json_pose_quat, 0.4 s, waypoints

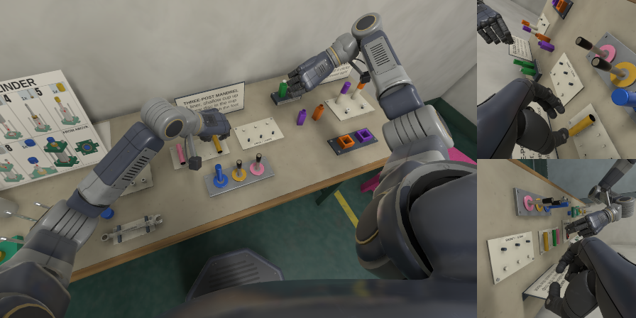R 577 -320 176, 50 38 -78, -61 79 0, 6, tips 17 32 106, 18 62 108, 6 43 74, -10 40 66, -21 39 60. L 493 -43 124, 37 7 -93, -16 99 1, 22, tips 15 -29 124, 24 -65 126, 6 -66 125, -10 -40 66, -21 -39 59. Base. Head -14 59. Camera 100 -19 636, 50 -13 -86, -25 -97 0
{"right": {"position": [0.577, -0.320, 0.176], "rotation": [0.315, -0.305, 0.892, 0.106], "gripper": 0.006, "thumb": [0.017, 0.032, 0.106], "index": [0.018, 0.062, 0.108], "middle": [0.006, 0.043, 0.074], "ring": [-0.010, 0.040, 0.066], "little": [-0.021, 0.039, 0.060]}, "left": {"position": [0.493, -0.043, 0.124], "rotation": [0.192, -0.080, 0.978, 0.019], "gripper": 0.022, "thumb": [0.015, -0.029, 0.124], "index": [0.024, -0.065, 0.126], "middle": [0.006, -0.066, 0.125], "ring": [-0.010, -0.040, 0.066], "little": [-0.021, -0.039, 0.059]}, "base": [0.000, 0.000, 0.000], "head": [-0.253, 1.027]}

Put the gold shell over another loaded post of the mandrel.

{"right": {"thumb": [0.017, 0.032, 0.107], "index": [0.019, 0.062, 0.108], "middle": [0.006, 0.044, 0.073]}, "left": {"position": [0.537, -0.047, 0.069], "rotation": [-0.021, -0.055, 0.998, -0.024], "gripper": 0.023, "thumb": [0.015, -0.028, 0.124], "little": [-0.021, -0.040, 0.059]}, "head": [-0.251, 1.026]}
